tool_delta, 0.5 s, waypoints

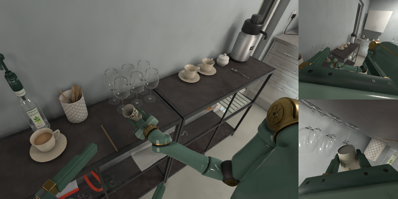R -40 631 560, -58 10 81, -62 59 -51, 50. L -27 257 113, 46 7 88, 88 8 -47, 110. Camera 730, 4 69 73, 100 -5 0

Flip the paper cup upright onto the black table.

R504556511504502569499 L500500500
